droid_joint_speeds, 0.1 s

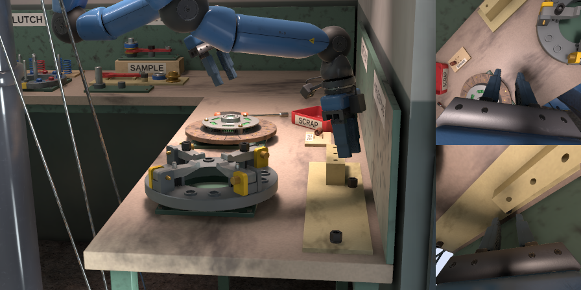R joints -7 31 50 -9 -74 51, 633 -183 89, 14 -13 -98, 67 74 0, 32. L joints -25 -14 125 1 -87 140, 400 66 207, 38 -18 -91, -85 -45 -27, 30. Torso joints 845. Base. Camera 227 -1557 511, 9 96 -28, 99 -10 -2

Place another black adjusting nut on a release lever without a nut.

[0.01, 0.17, -0.40, -0.03, 0.22, 0.03, 0.66, 0.00, 0.01, -0.01, 0.00, 0.00, 0.00, 0.68, 0.000, 0.000, 0.000, 0.00]
